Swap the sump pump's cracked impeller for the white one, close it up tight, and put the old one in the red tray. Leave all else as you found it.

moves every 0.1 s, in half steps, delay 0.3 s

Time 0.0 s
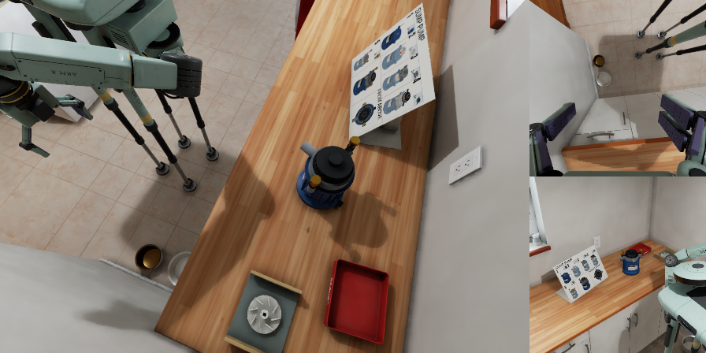C566 R378638340500600500548500588120e451620372

hold
B502498500
B506493500
B512485500
B518478500
B524471500
B529466500
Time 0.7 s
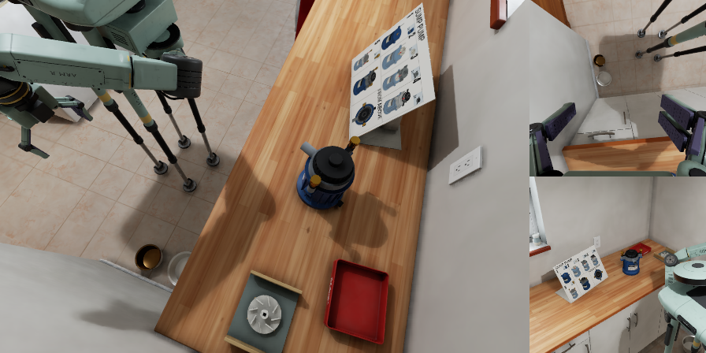C566 R379638338500600500548500588120e452620370

B531463500
B534460500
B534459500
B534459500
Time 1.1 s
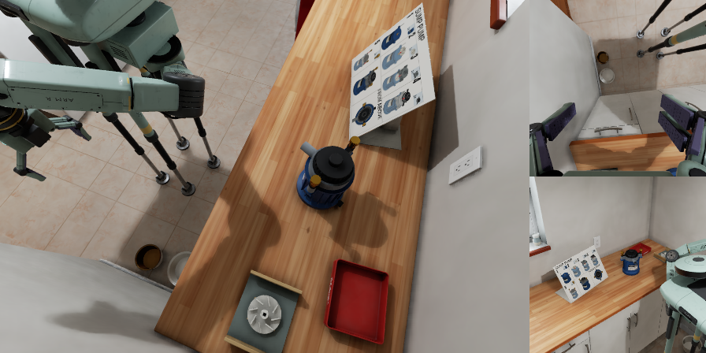C566 R382638321500600500548500588120e454620356

B532461501
B530464501
B525470500
B521475500
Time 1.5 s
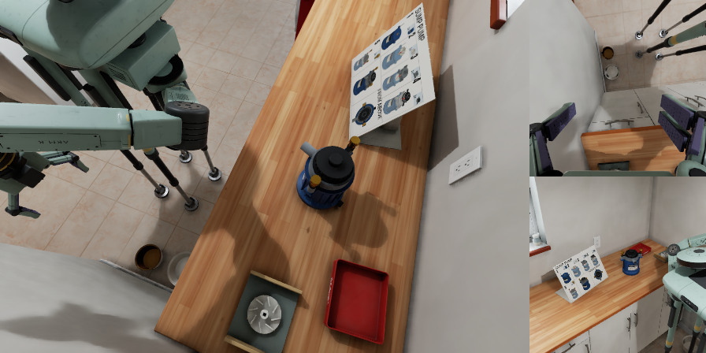C566 R386638300500600500548500588120e459620334

B515482500
B510489500
hold
hold
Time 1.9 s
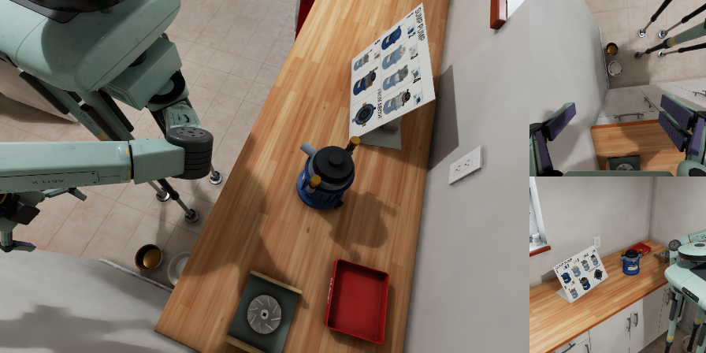C566 R390639284500600500548500588120e462620317

hold
hold
hold
hold
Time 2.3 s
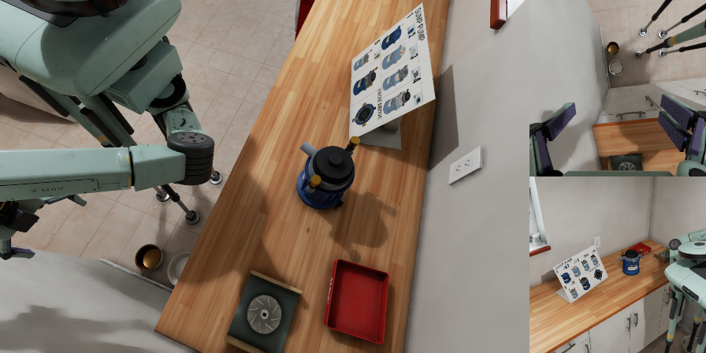C566 R390638282500600500548500588120e463620314

hold
R510490503
R521480507500498500460e514484520
R533482512500498500460e525480528
R536488514500498500460e532486529
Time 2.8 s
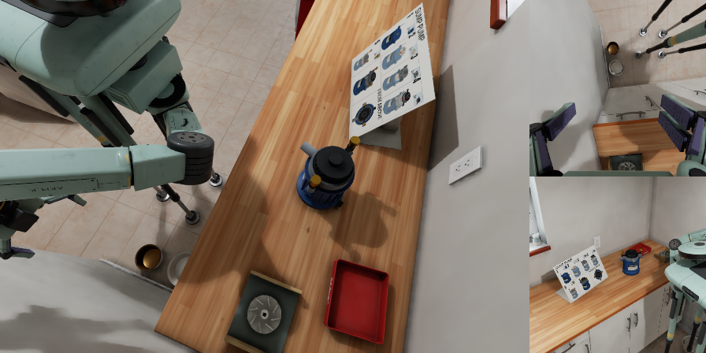C566 R390638282500600500548500588120e463620314

R539496513500500500460e533496523
R541498512500498500460e535500524
R548498516500498500464e541500528
R559498522500498500500e548500537
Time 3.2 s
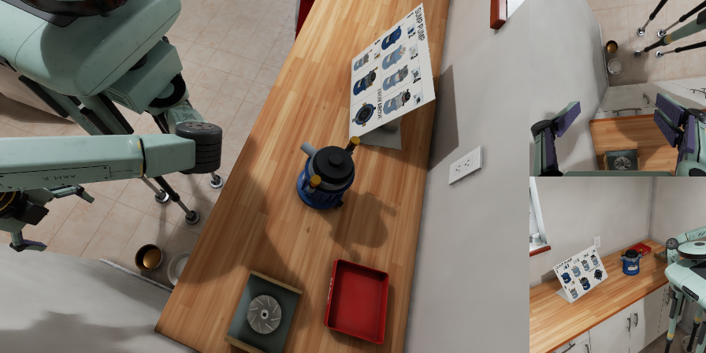C566 R397635284500600500547500589106e468617318

R578500528501496498500e561500551
R594500533501496498500e568502566
R604500536500494500500e572502580
R604500536e568502587
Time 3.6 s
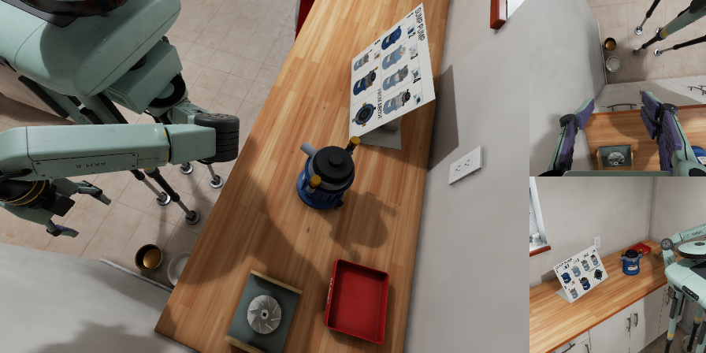C566 R408635288500600499545501589069e477617325

R608500536503496499500e561498595
R608498536503494499500e552498599
R604500536501494498500e540500599
R607500538501496498500e534498602
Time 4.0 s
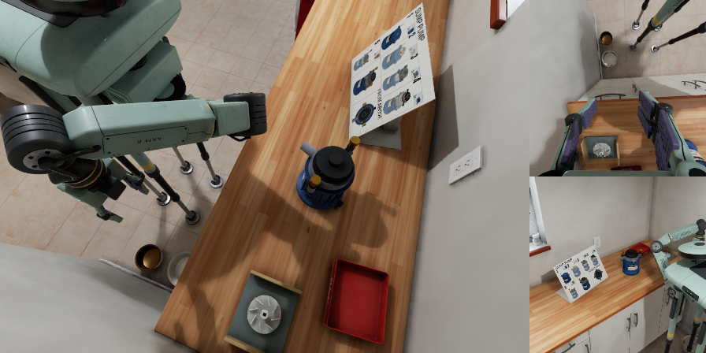C566 R430635295499600499542501591065e492618341

R605500537501496498500e525498602
R607498538501494498500e516496601
R604500536501494498500e508498595
R608500536e501496591
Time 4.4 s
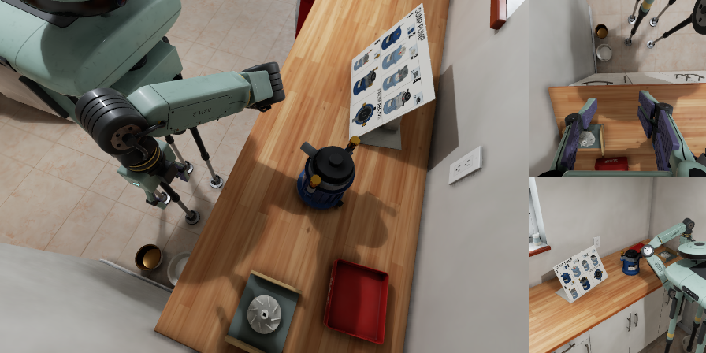C566 R452635303500600499539501592065e501618362

R605500537501496498500e497496581
R604500536501494498500e492496574
R606500535501494498500e489496567
R605500537501494498500e486496557
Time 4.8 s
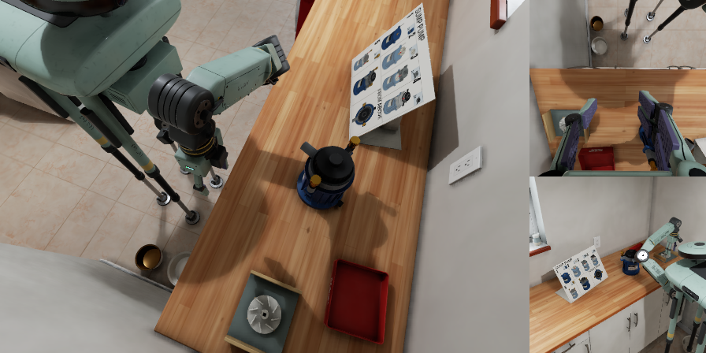C566 R474635311500600500536501593065e504618383

R607498538e487496548
R608500536501496498500e487496539
R606500535500494500500e489496531
R608500536500494500500e492496523
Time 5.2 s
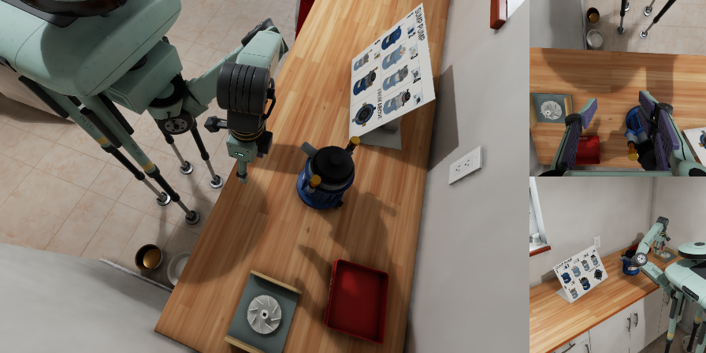C566 R497635319500600500532500595065e502617397

R608500536499494497500e492496514
R603500533e494496506
R605500534499496497500
R605500534498494496500e504502493
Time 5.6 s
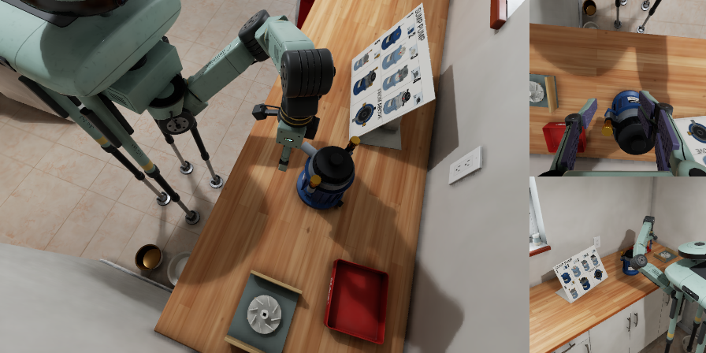C566 R519635327499600500529501596065e500617404

R606502535499494495500e506504490
R604500536499494495500e508504482
R603500533497496494500e512508475
R600502531497496494500e512508470
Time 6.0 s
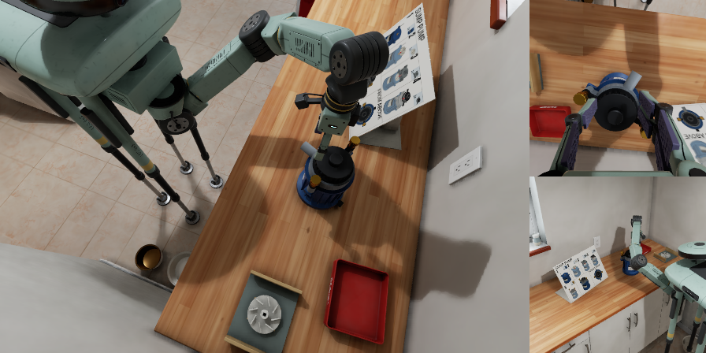C566 R541635335500600498525502597065e500617404

R578502524499496495500
R557500517498496496500
R529500505
hold
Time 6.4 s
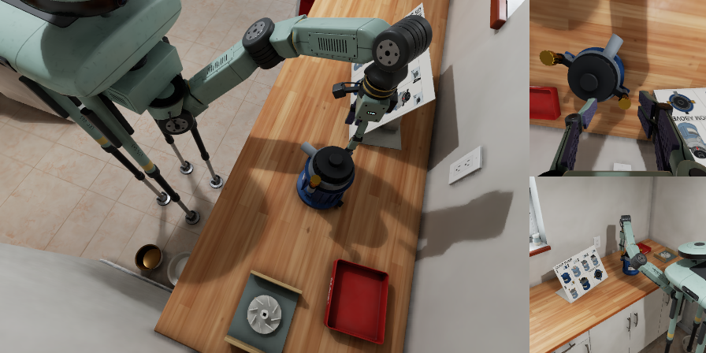C566 R562635342502600497522503597065e503619399

hold
hold
R500500500501500498500
hold
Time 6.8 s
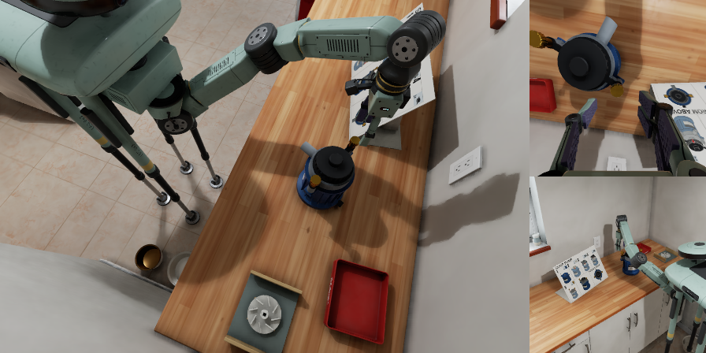C566 R567635344503600496521504598065e504619395

R497504498502504501472
R490514497506510506500e495494497
R488528498508512507500e496496502
R491536500
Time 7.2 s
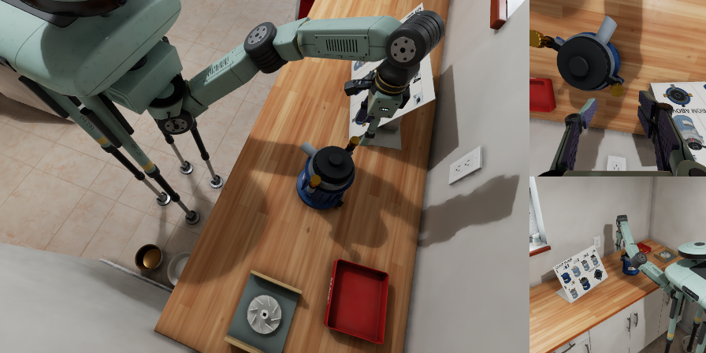C566 R567635344504600496521503598065e504619395

R497540501502502501500
R500540500
R500530500499500502479
R500514500
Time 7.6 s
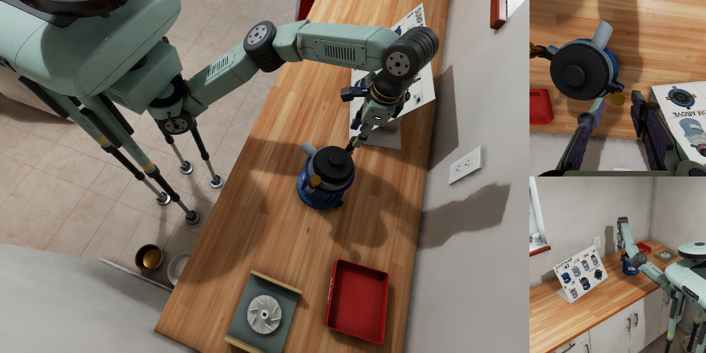C566 R565641344501600500527500596038e504619396

R500502500500500500500
hold
hold
hold
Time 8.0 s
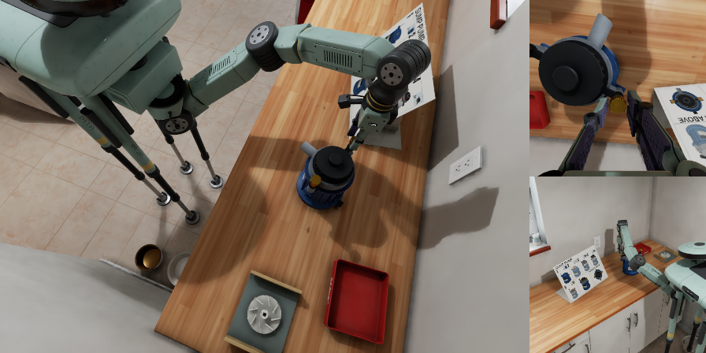C566 R565646344500600500527500596027e505622400

hold
hold
R500500500500476500500
R500500500500430500500
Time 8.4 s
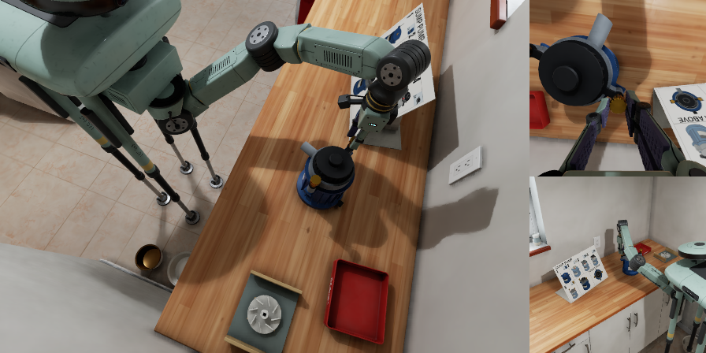C566 R565646343500600500527500596025e505622400

R500500500500392500500
R500500500500380500500
R499500502500380500500
R499500502500380500500e494490499
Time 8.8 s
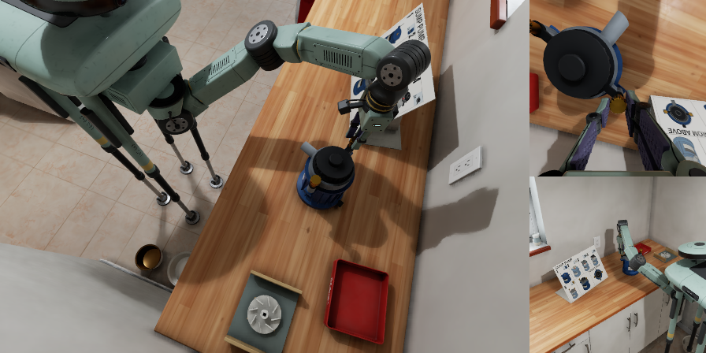C566 R565646343500600500496500600025e504621400

R499500502500382500500e498498499
R499498502500380500500e500500500
R499498502500380500500e502500501
R497498501500380500500
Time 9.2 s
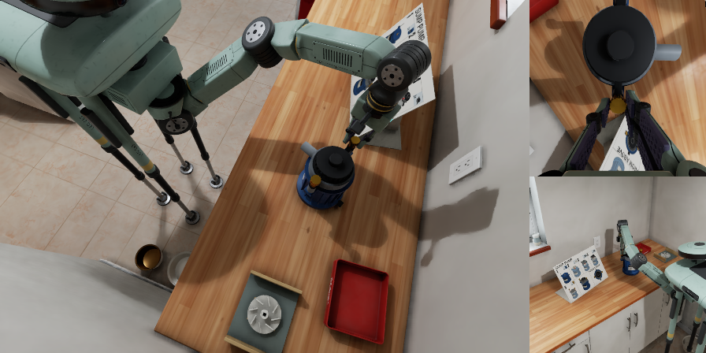C566 R565646343500600500421500561025e502618399

R497498501500378500500e500500500
R497498501500378500500
R497498501500382500500e501504503
R497498501500382500500
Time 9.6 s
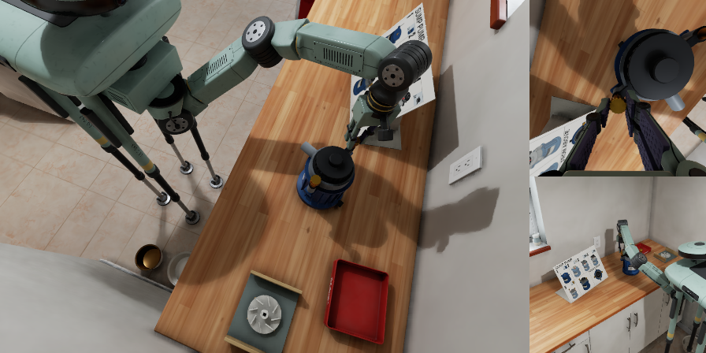C566 R565646343500600500402500478025e502618399

R497498501500380500500e501502503
R497498501500380500500e501504503
R498498499500378500500e501504503
R498498499500380500500e499500502
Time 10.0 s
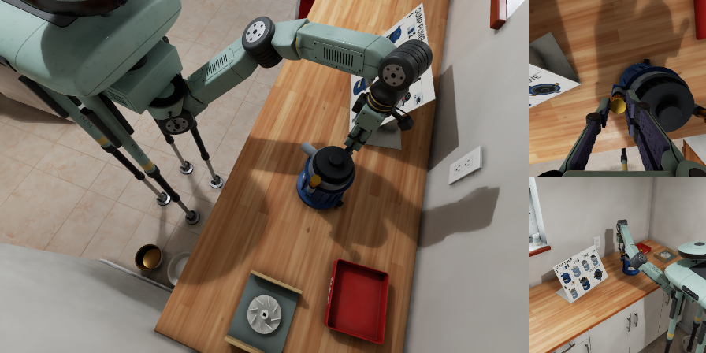C566 R565646344500600500452500412025e502618399

R498498499500382500500e499500502
R498498499500382500500e497500501
R498498499500382500500e497500501
R498498499500382500500e499500502
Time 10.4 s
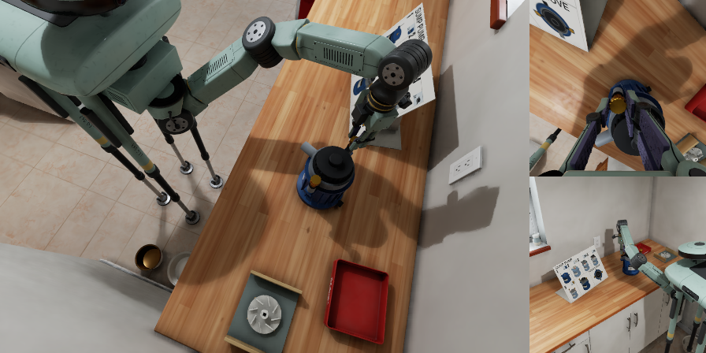C566 R565646344500600500537500407025e503618399

R498498499500382500500e499500502
R498498499500380500500e500500500
R500498500500408500510
R500498500500454500508
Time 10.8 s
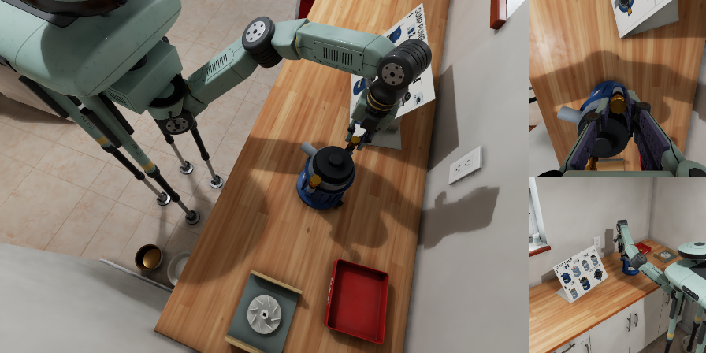C566 R565646344500600500595500468025e502618399

hold
R500502500500498500500
R500502500500526500500
R500500500500572500500
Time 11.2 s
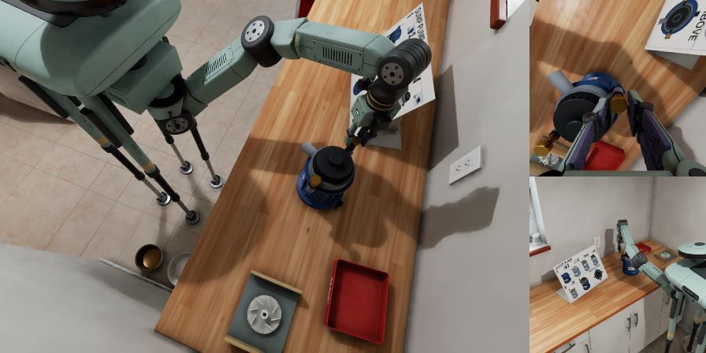C566 R565645344500600500598500521033e502618399

R500500500500606500500
R500500500500620500500
R500500500500622500500
R500500500500620500500
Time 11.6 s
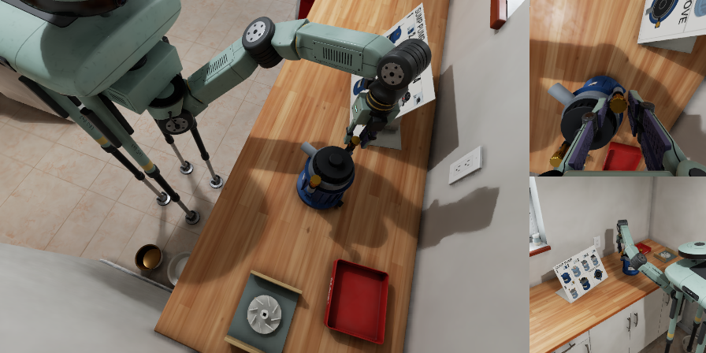C566 R565646344500600500599500488033e503619399

R500500500500618500500
R500502500500618500500
R500500500500620500500
R501500498500620500500
